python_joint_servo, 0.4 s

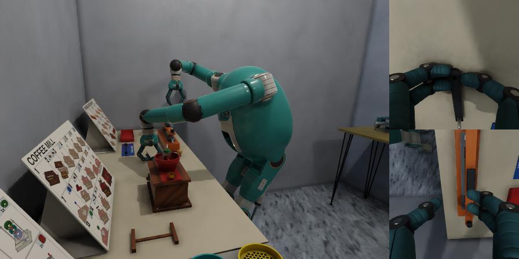R joints 93 101 -56 135 110 -90 59, 343 -293 255, 1 0 -100, 100 1 1, 38, tips 0 -28 145, 12 27 146, -12 27 146. L joints 92 23 -75 64 -101 81 59, 532 -7 -1, -5 0 -100, 100 -3 -5, 13, tips 0 18 129, 12 -13 130, -12 -11 130. Torso joints 428. Base. Camera 633 1115 442, -28 -93 -24, -96 28 2
right.servo_j([1.630, 1.760, -0.969, 2.356, 1.914, -1.572, 1.029])
right.gripper.move(0.038)
right.move_thumb(0.000, -0.028, 0.145)
right.move_index(0.012, 0.027, 0.146)
right.move_middle(-0.012, 0.027, 0.146)
left.servo_j([1.604, 0.397, -1.314, 1.122, -1.764, 1.407, 1.030])
left.gripper.move(0.013)
left.move_thumb(0.000, 0.018, 0.129)
left.move_index(0.012, -0.013, 0.130)
left.move_middle(-0.012, -0.011, 0.130)
torso.move(0.428)
base.move(0.000, 0.000, 0.000)

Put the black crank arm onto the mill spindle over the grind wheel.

right.servo_j([1.630, 1.759, -0.969, 2.356, 1.914, -1.572, 1.029])
right.move_index(0.012, 0.026, 0.146)
left.servo_j([1.667, 0.502, -1.263, 1.275, -1.709, 1.504, 1.160])
left.gripper.move(0.000)
left.move_thumb(0.000, 0.006, 0.122)
left.move_index(0.012, -0.002, 0.125)
left.move_middle(-0.012, -0.001, 0.125)
